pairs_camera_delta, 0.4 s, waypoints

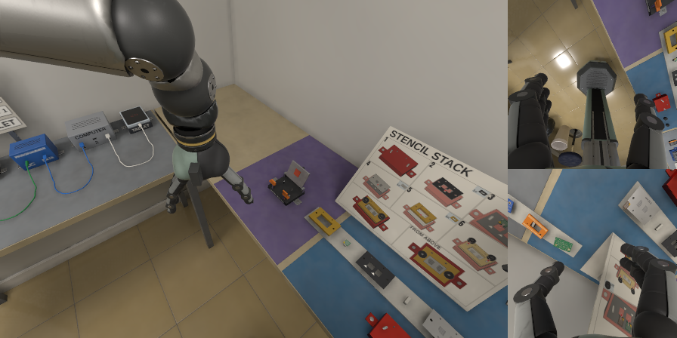R 609 238 427, -2 69 72, -98 -15 13, 87, tips 0 -54 145, 23 50 147, 0 50 147, -23 100 131. L -86 58 446, 0 70 72, 100 0 0, 126, tips 0 76 145, 23 -74 147, 0 -74 147, -23 -74 147. Base. Camera 1506, 0 -69 -72

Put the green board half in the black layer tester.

R: position x=+54 y=+44 z=-1 rotation rx=-0.1 ry=+2.7 rz=+3.3 grip=-9 thumb thumb_x=+0 thumb_y=+5 thumb_z=+0 index index_x=+0 index_y=-5 index_z=+0 middle middle_x=+0 middle_y=-5 middle_z=+0 ring ring_x=+0 ring_y=+3 ring_z=-3 | L: rotation rx=+0.0 ry=+0.0 rz=+0.0 | base forward=+0 left=+0 turn_left=+0.0
